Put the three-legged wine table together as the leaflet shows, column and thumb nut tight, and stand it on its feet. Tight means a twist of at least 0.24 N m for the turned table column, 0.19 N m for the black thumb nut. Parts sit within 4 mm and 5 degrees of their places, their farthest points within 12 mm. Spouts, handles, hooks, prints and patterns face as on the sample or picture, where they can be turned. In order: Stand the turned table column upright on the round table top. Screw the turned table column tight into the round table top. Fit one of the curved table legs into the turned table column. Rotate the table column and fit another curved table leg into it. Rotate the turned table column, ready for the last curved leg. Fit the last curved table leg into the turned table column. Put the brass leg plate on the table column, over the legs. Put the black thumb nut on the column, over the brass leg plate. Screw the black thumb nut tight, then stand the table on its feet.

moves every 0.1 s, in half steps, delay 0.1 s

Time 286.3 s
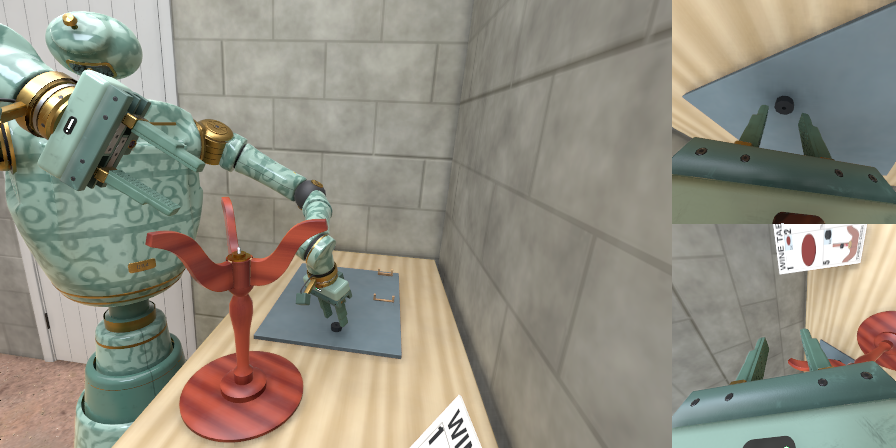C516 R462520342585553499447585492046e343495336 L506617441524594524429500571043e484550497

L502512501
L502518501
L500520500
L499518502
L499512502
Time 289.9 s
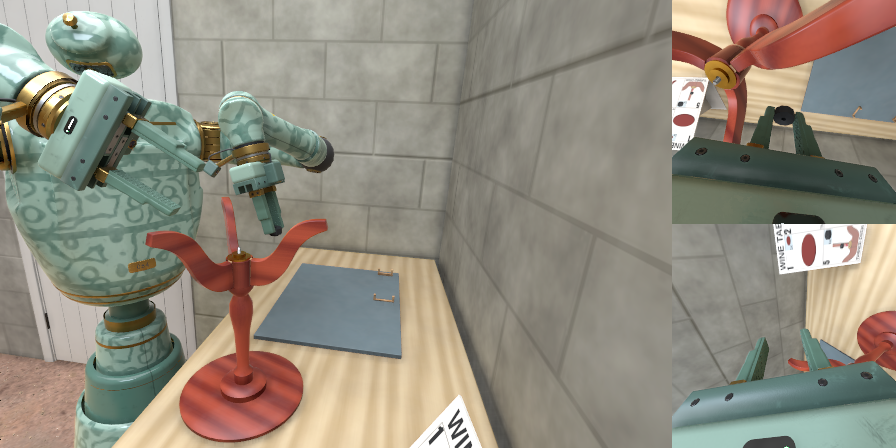C516 R462520342585553499447585492046e343495336 L472549407530595489532501595027e488517474

L452492427500512496500e462496424
L465514448498506499500
L478522469
L492518489
L499506497
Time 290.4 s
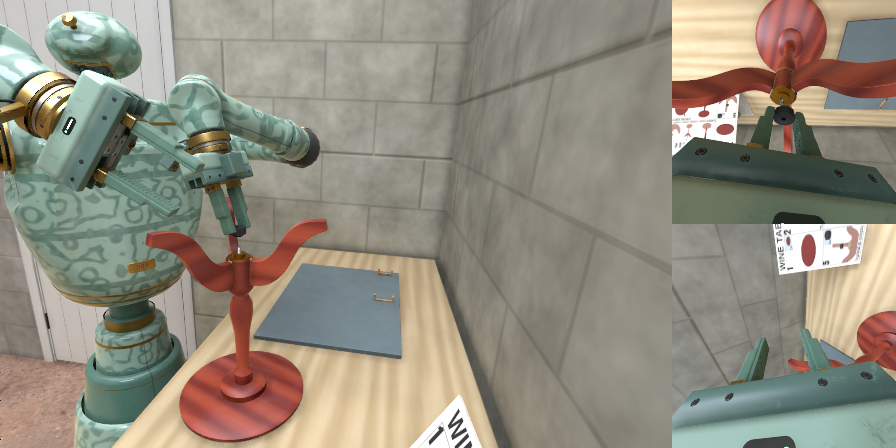C516 R462520342585553499447585492046e343495336 L461547390531594486543500590027e481514457

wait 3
L499500502
hold
hold
L503502499
L505504498
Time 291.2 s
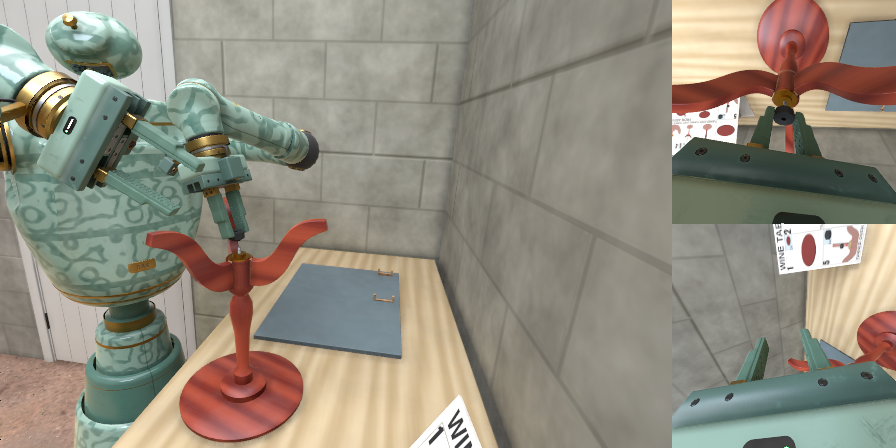C516 R462520342585553499447585492046e343495336 L461548390531594485543500590027e480515457

L505506498503500499500
L503504499
L501504498
L500506500
L499506502
